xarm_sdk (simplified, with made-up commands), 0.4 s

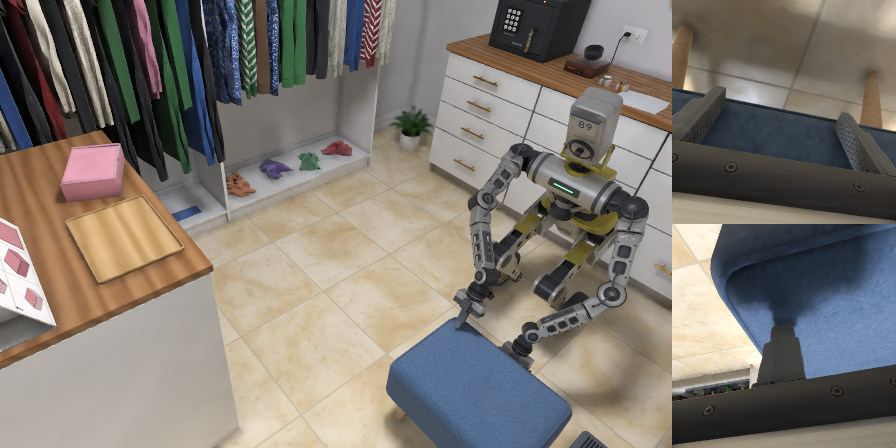R 597 10 373, 42 0 -91, 0 100 0, 0. L 513 202 196, 43 1 -90, 0 100 1, 110. Base. Camera 1654 513 1676, -51 -59 -63, -77 63 4
right.set_servo_cartesian([597.4, 10.4, 373.5, -179.9, 24.9, -179.8])
right.set_gripper_position(0)
left.set_servo_cartesian([512.9, 201.7, 195.5, 179.6, 25.3, 179.8])
left.set_gripper_position(850)
base.move(0.0, 0.0, 0.0)

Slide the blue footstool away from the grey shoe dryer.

right.set_servo_cartesian([597.4, 10.4, 373.7, -179.9, 24.9, -179.8])
left.set_servo_cartesian([524.3, 201.8, 200.7, 179.8, 27.0, 179.9])
base.move(14.4, 0.0, 0.0)
